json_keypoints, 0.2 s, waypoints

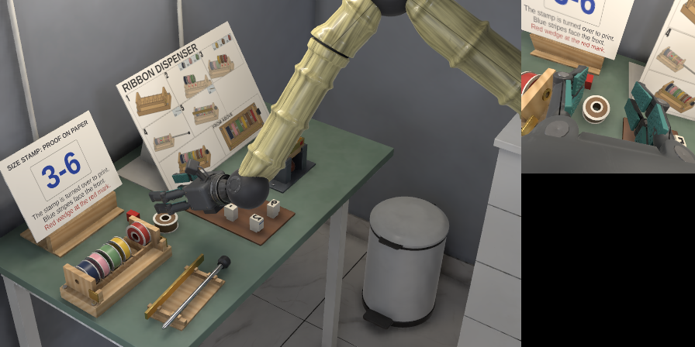R 913 -425 96, 74 -52 -43, -57 -82 0, 70. Camera 754 986 1153, -2 -81 -58, -100 3 0
{"arm": {"points": [823.9, -362.4, 148.0, 938.3, -387.8, 96.2, 886.7, -461.3, 96.0]}}

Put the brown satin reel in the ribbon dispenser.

{"arm": {"points": [829.5, -346.1, 122.0, 944.0, -385.0, 79.7, 885.5, -453.2, 79.6]}}
